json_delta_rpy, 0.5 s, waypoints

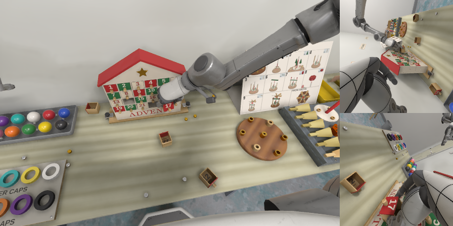R 552 -81 151, 40 6 -92, -15 99 0, 25, tips 14 21 134, 16 76 135, 7 49 67, -11 47 60. L 537 398 340, 68 -10 -72, 12 99 -3, 34, tips 13 -16 134, 16 -85 136, 7 -47 80, -11 -43 71. Base. Camera 128 -12 661, 59 -11 -80, -18 -98 0

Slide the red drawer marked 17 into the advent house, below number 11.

{"right": {"position": {"x": 11.0, "y": -0.5, "z": 2.3}, "rotation": {"roll": 0.4, "pitch": -1.5, "yaw": -1.8}, "grip": 0.10, "thumb": {"thumb_x": 1.0, "thumb_y": 15.0, "thumb_z": -2.1}, "index": {"index_x": 1.1, "index_y": -14.1, "index_z": -3.1}, "middle": {"middle_x": 0.0, "middle_y": -0.2, "middle_z": 0.6}, "ring": {"ring_x": 0.0, "ring_y": -0.6, "ring_z": -0.1}}, "left": {"position": {"x": 0.0, "y": -0.1, "z": 0.0}, "thumb": {"thumb_x": 0.3, "thumb_y": 0.3, "thumb_z": 0.0}, "middle": {"middle_x": 0.0, "middle_y": 0.0, "middle_z": 0.1}, "ring": {"ring_x": 0.4, "ring_y": -0.6, "ring_z": 0.0}}}
